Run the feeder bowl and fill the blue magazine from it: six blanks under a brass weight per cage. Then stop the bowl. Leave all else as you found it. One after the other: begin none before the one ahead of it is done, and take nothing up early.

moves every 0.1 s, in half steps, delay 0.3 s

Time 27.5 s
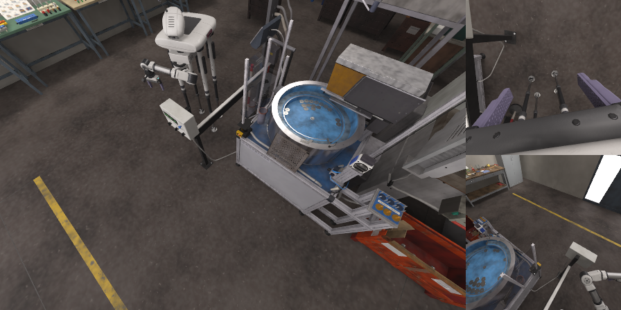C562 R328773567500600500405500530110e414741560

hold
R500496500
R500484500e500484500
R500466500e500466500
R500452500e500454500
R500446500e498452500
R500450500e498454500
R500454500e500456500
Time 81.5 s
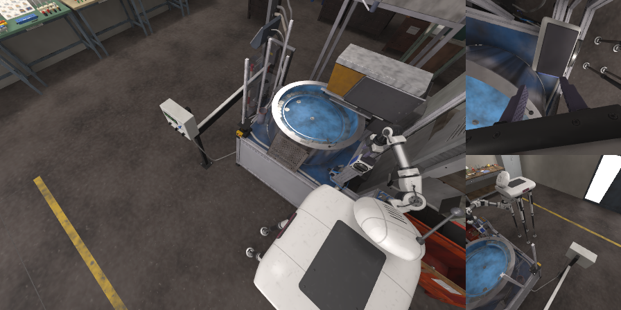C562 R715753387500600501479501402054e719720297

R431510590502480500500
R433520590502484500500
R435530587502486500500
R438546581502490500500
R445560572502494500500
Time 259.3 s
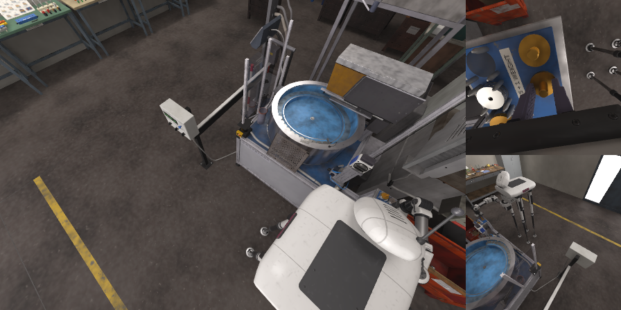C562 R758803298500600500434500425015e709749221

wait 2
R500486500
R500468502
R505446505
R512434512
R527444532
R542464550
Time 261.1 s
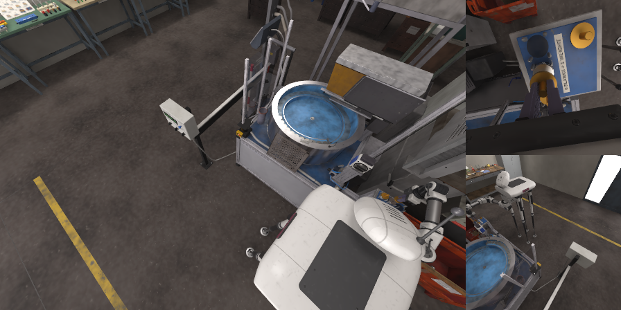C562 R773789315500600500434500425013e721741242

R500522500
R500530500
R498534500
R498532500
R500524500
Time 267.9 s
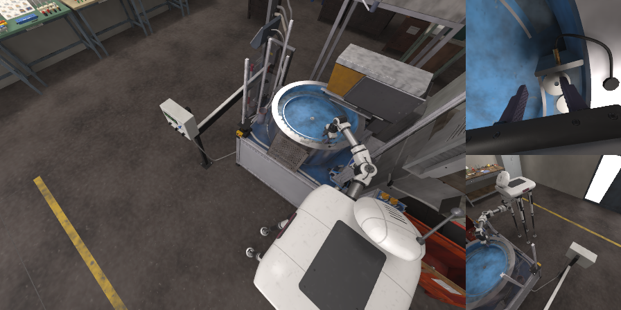C562 R681791436500600502503502400054e695740346

R501504469
R500510490
R500512500
R500510500
R500506500
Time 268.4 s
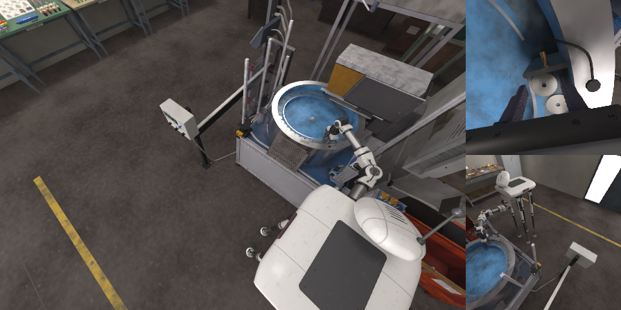C562 R681790431500600503503503400054e700739341

hold
R500502500500500500460
R500502500500500500460
R500502500500500500460
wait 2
R500502502500500500460
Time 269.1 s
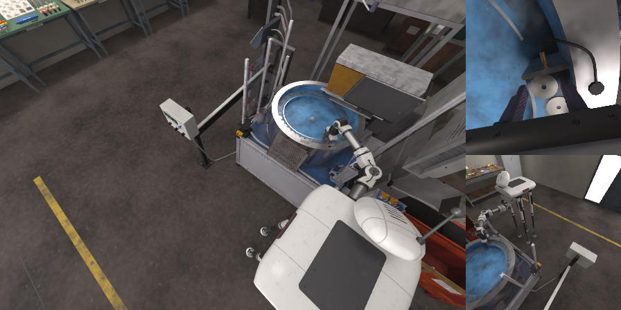C562 R681792431500600503503503400054e700739341

R500502502500500500490
R500502500500500500490
R500502500500500500490
hold
hold
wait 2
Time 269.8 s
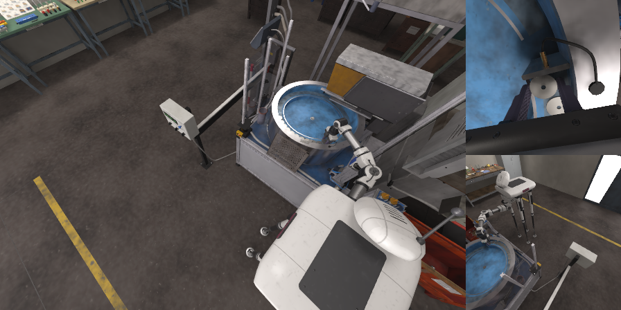C562 R681792431500600503503503400044e700739341

R500482500
R500458500
R502426498
R505406493
R513396482
R525400470
R541412451500502500500
R553428437498506500500
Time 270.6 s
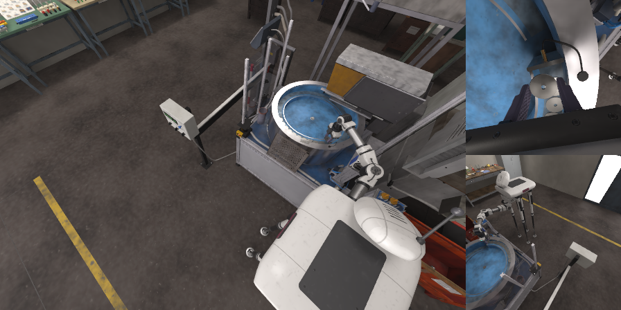C562 R682779430500600503503503400044e698733341

R561446425498508500500
R566460420498512500500
R568474416498514502500
R570484416498516502500
R571492414498518500500
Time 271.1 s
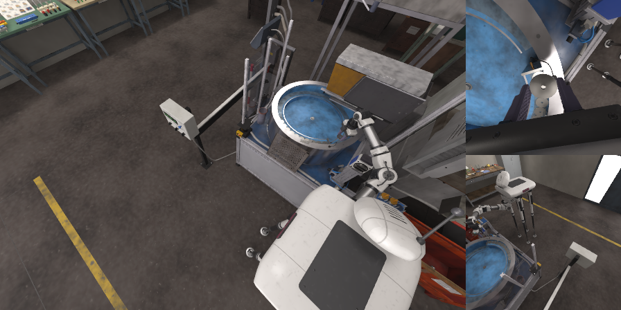C562 R692758417501600503500503400044e704723329

R571496414498518500500
R571498414498518500500
R571500414500518500500
R571500414500518500500
R571500412498518500500
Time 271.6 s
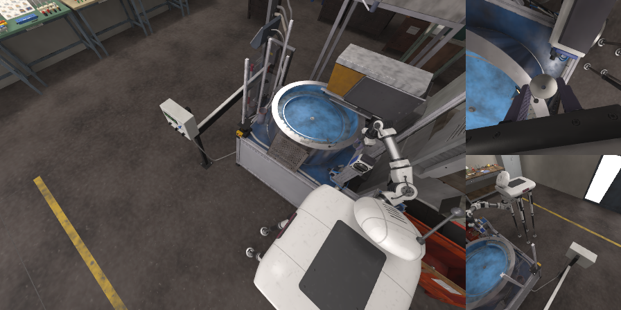C562 R710753395500600502486502401044e716720307

R571500414498516500500
R571502414498516500500
R571500414498518500500
R571500414498518500500
R571500414500518500500
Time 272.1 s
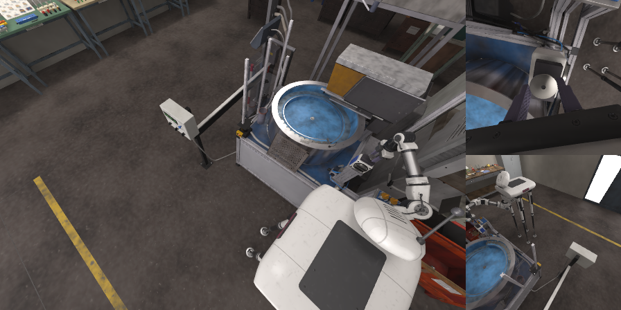C562 R729753372501600502470502405044e721721285

R571502414500518500500
R571506414498518500500
R571510414498518500500
R569516414498518500500
R570520416500518500500
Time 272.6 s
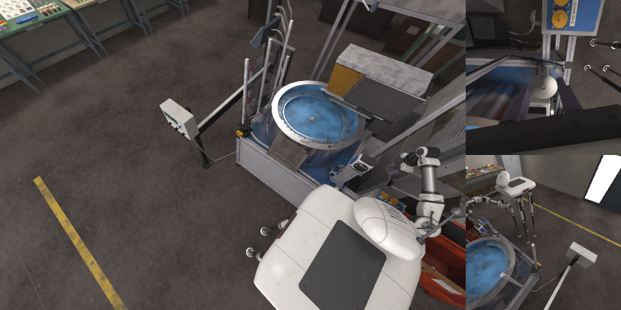C562 R749754347500600501454501411044e722723264

R568526416500516500500
R568534418498516500500
R564546421498514500500
R561556427500510498500
R553570437500506498500
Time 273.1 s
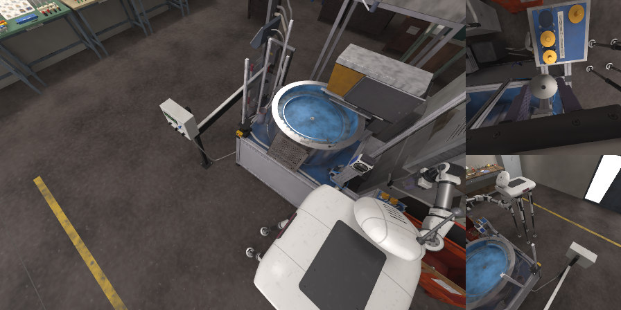C562 R767759325500600501441500420044e721728251

R546580444500504500500
R534592460
R522594474
R510578488
R503556493
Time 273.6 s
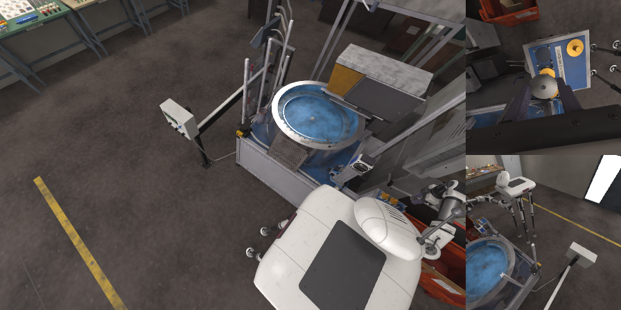C562 R781774309500600500435500424044e720735245

R500530498
R500510500
hold
hold
hold
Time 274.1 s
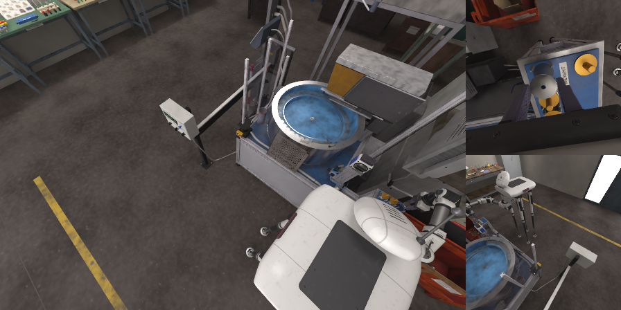C562 R784792306500600500435500424044e721744241

hold
R500506500
R500512500
R500522498
R500530498
R500538500
R500542500
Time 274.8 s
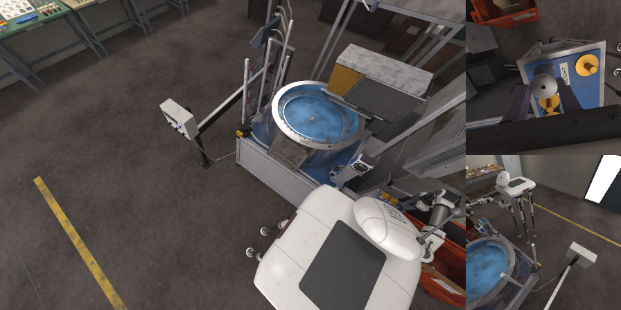C562 R784794306500600500435500424044e721745241

R500542500
R500536500
R500526500
R500516500500500500510
R500508500
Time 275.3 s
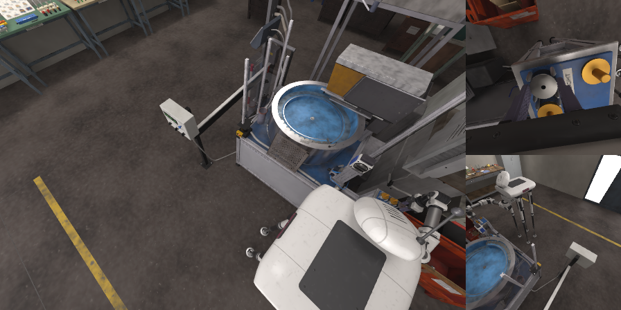C562 R784804306500600500435500424044e721750240

hold
hold
hold
hold
hold
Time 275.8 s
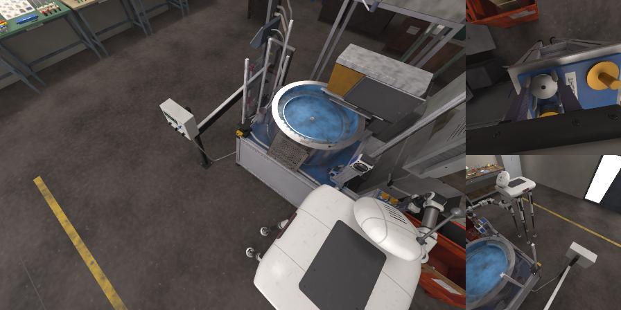C562 R784806305500600500435500424054e721751240

hold
R500482500
R500458500
R500426502
R497406505
R490394512
R481394521
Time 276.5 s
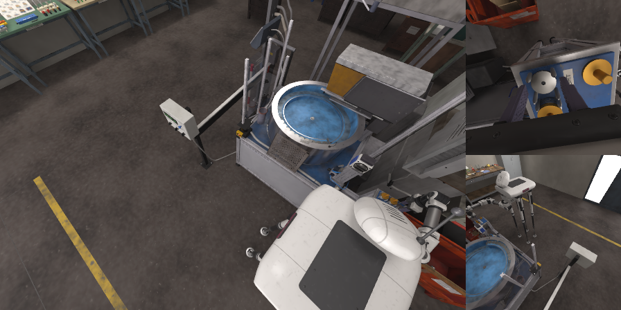C562 R784798306500600500435500424054e721747240

R473398535500498500500
R465406546500496500500
R453418558500492500500
R446430565500490500500
R439444573500486500500
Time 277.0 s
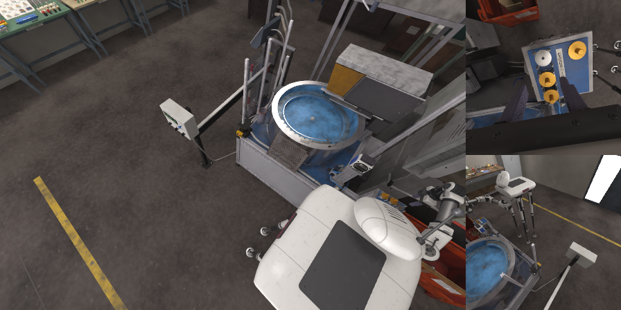C562 R778772312500600501436501423054e720733245

R435452577500484500500
R432464582500482500500
R432472584500482500500
R431480586500482500500
R431484586502484500500
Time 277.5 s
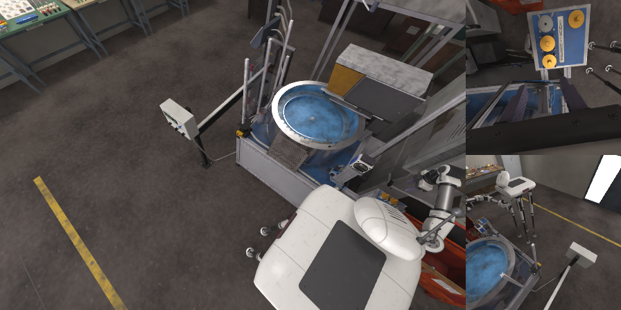C562 R762757332501600501446501416054e721725255

R429490586502482502500
R429496586500482502500
R429498588500482500500
R429500588502482500500
R429500586502482500500
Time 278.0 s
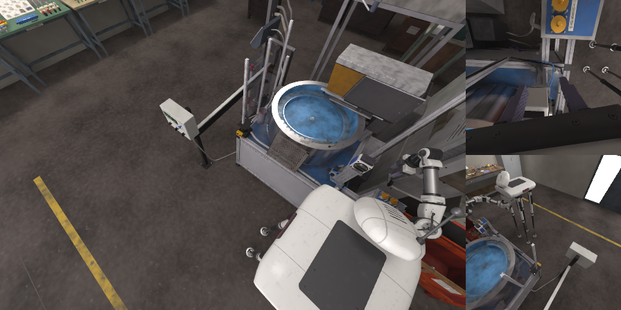C562 R746754352500600501459501409054e722723266

R429500586502484500500
R429500588500484500500
R429500588500482500500
R429500586502482500500
R429500586502482500500
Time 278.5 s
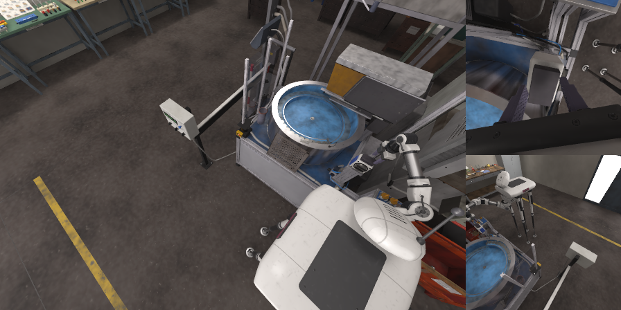C562 R727753375501600502474502404054e721721285

R429500586502482500500
R429502588502482500500
R429506586502484500500
R431512586500484500500
R431520586500486500500
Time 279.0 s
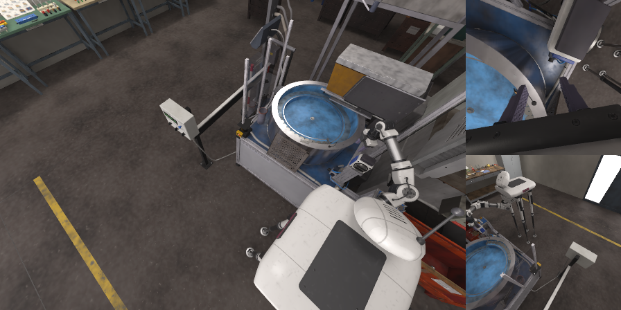C562 R709754397500600502490502401054e716720307

R432530584502488500500
R436544579
R442558570502496500500
R454576556
R470586539
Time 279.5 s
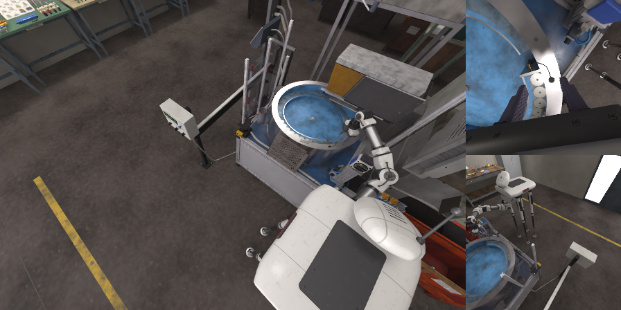C562 R689760422500600502502502400054e701724334

R485576521
R493556507
R498530502
R500512500
hold
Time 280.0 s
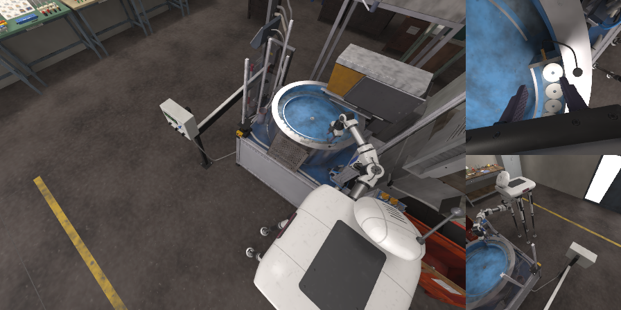C562 R682778431500600502503502400054e697732341

hold
R500506500
R498516500
R496532501
R496542501
R496544501
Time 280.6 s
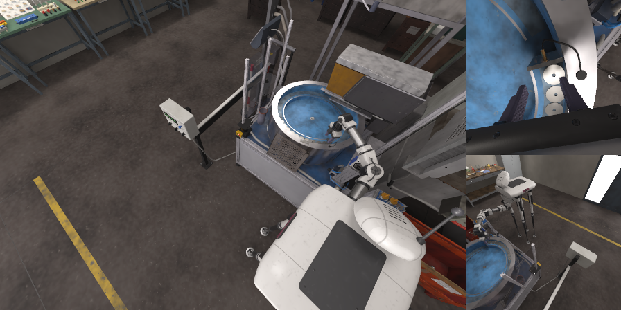C562 R682781431500600503503503400054e698734341

R498536502
R500524500
R500514502
R500506514
R500504526
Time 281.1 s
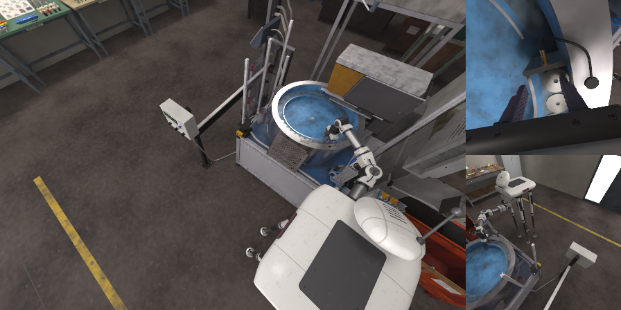C562 R681791431500600502503502400054e700739341

R500502528
R502502522
R500496514
R501490504
R501490480
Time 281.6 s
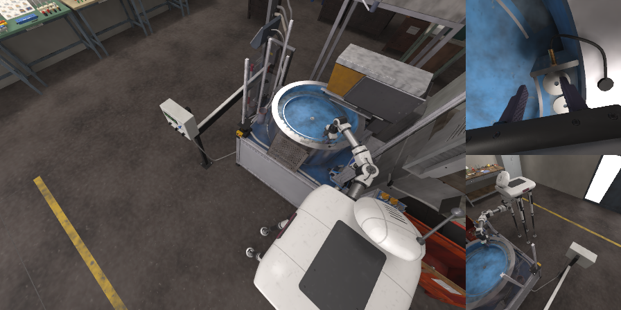C562 R681791435500600502503502400054e696740344

R502494461
R501504469
R500510490
R500514500
R500510502
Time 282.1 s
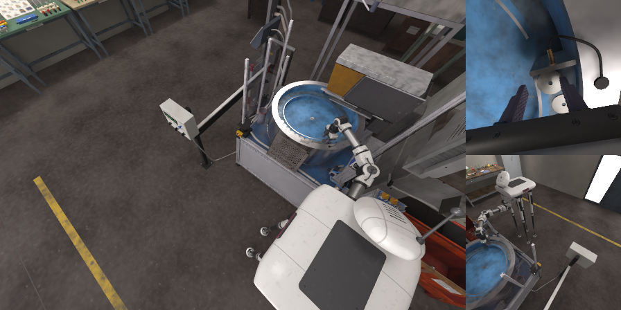C562 R681790431500600503503503400054e700739341

R500506500
hold
R500500500500500500460
R500500500500500500460
R500500500500500500460
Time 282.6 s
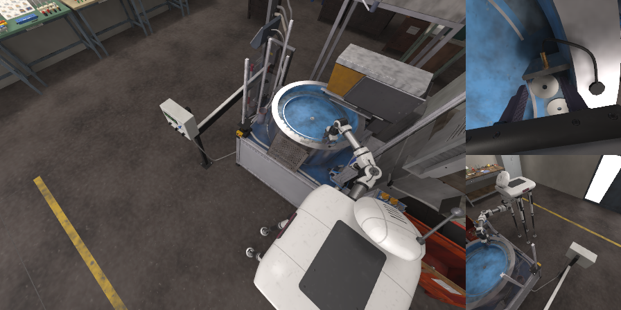C562 R681792431500600503503503400054e700740341

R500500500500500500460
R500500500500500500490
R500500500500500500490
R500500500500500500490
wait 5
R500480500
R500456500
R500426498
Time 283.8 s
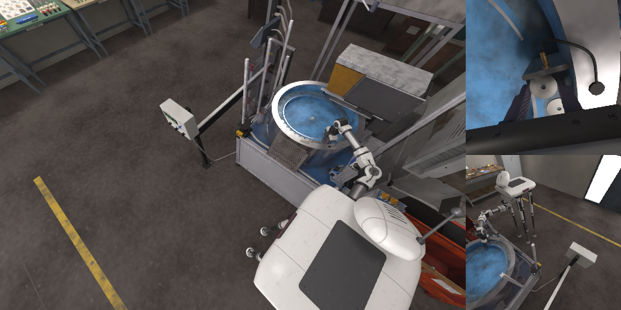C562 R681792431500600502503502400045e700740341

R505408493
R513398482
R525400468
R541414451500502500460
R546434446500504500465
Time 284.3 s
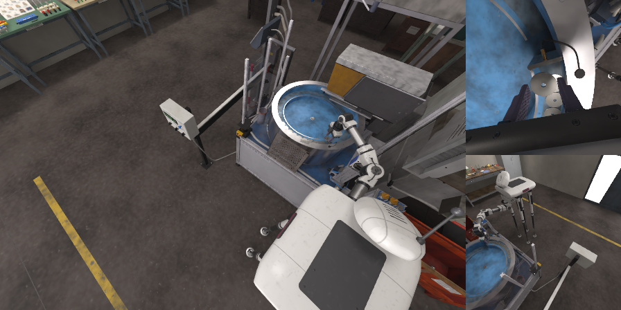C562 R682776430500600503503503400046e698733341

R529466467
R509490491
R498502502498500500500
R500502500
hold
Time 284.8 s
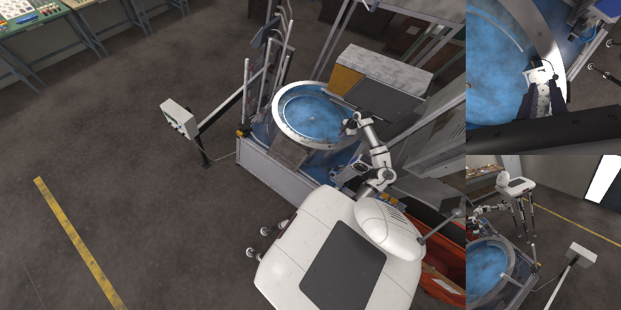C562 R690759420500600503501503400005e702724332

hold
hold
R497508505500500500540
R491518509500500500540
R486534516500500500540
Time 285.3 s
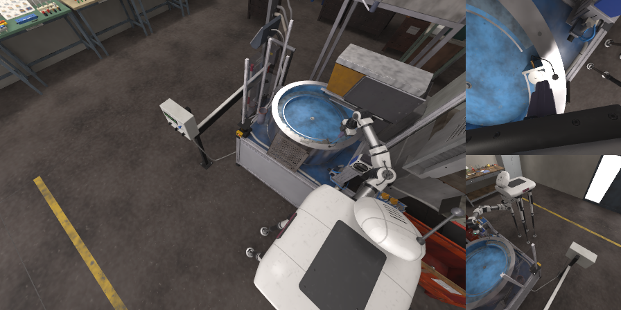C562 R690759420500600502501502400000e702724332

R481546523500498500540
R478552528500498500540
R478554530500498500529
R478554528
R480550526
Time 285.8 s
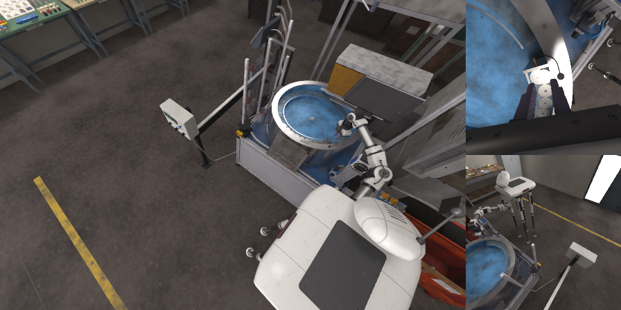C562 R687767424500600502502502400032e701727335

R483538521
R490526514
hold
R498504502
hold
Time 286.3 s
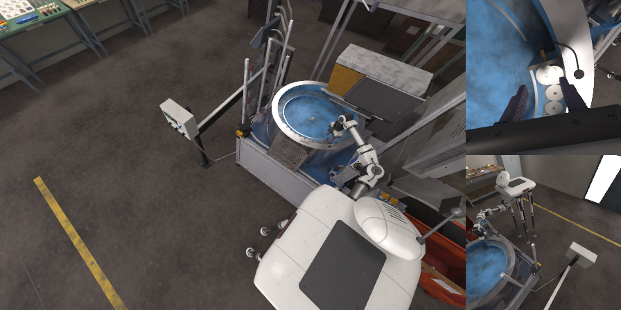C562 R682779431500600502503502400054e698733341

hold
R501506504
R499516508
R498530514
R499538518
R500538514
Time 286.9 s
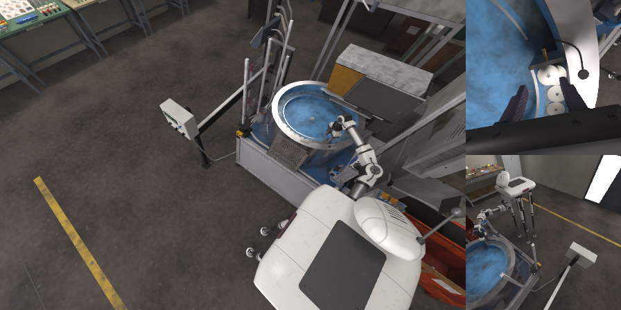C562 R681781432500600502503502400054e698734342

R499534506
R500524502
R500516500
R499506506
R498504511
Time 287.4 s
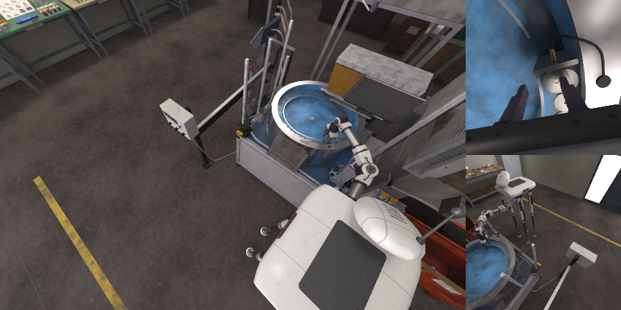C562 R681790435500600502503502400054e696739344

R497498509
R498492500
R499490480
R502492461
R503498469
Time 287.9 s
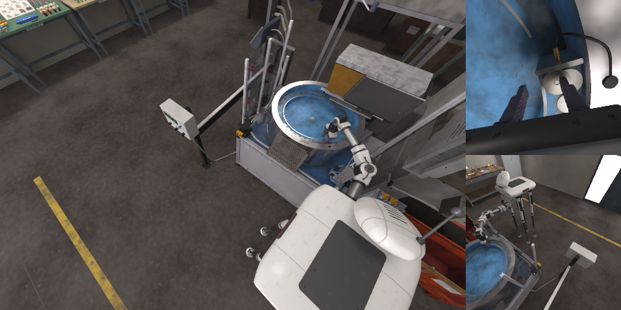C562 R681790436500600502503502400054e695739345

R500500488
hold
hold
R502504500
R504510497
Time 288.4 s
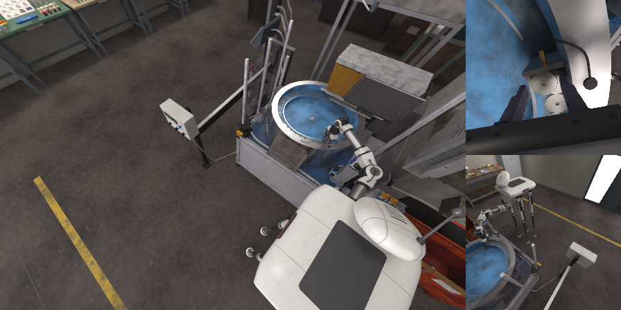C562 R681789431500600502503502400054e700738341

R504514497
R502512500
hold
hold
hold
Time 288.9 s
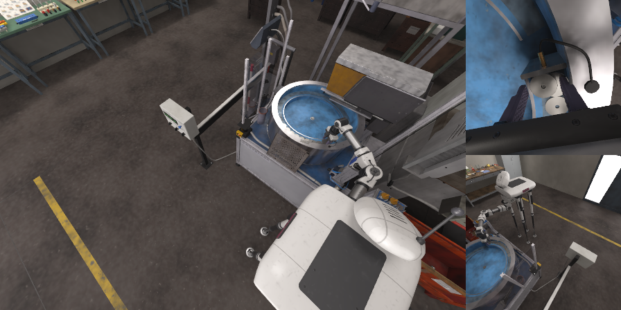C562 R681791430500600502503502400053e700739341

R500506502500498500460
R500506502502498500460
R500506502502500500460
hold
R500502500500500502460
R500502500500500502490
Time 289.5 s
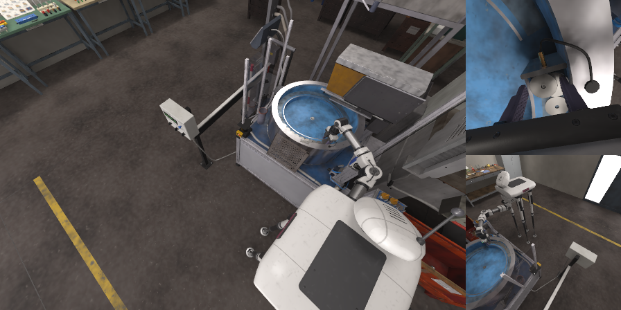C562 R681791430500600502503502400054e700739341

R500502500500500500490
R500502500500500500490
hold
hold
hold
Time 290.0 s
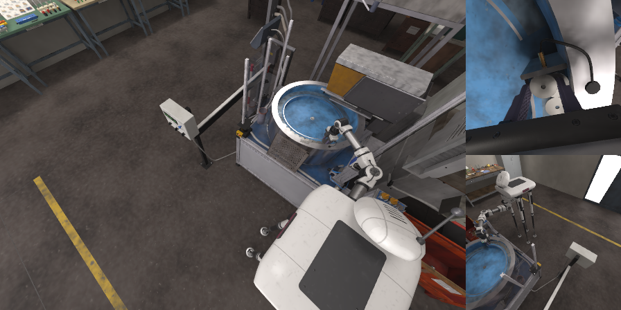C562 R681791430500600502503502400044e700739341

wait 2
R500480500
R500454500
R502422498
R507402491
R519394477
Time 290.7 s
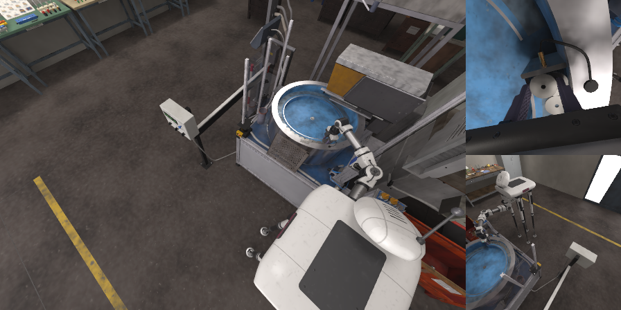C562 R681789430500600502503502400044e700739341

R532398462
R548414444500504500500
R558432430500508500500
R568452418498510500500
R571466414498512500500
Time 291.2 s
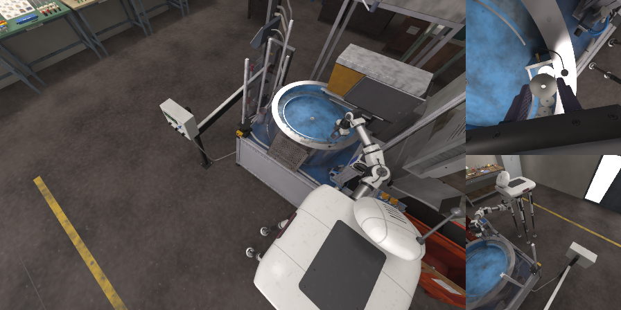C562 R687762423500600503502503400044e701725334

R573480411498516500500
R574488409498518500500
R574494409498520500500
R574498409498520500500
R574500409498518500500
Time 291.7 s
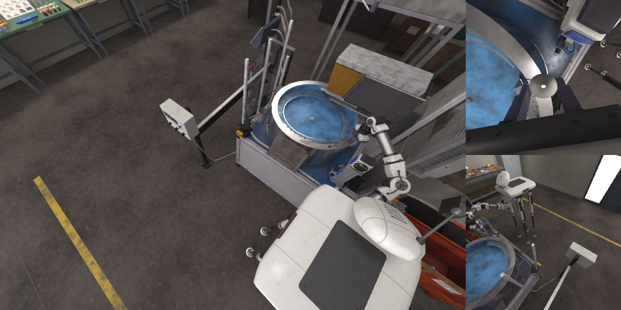C562 R706754400500600503490503401044e714721312

R574500409498518500500
R574500409498518500500
R574500409498518500500
R574500409498518500500
R574500409498520500500
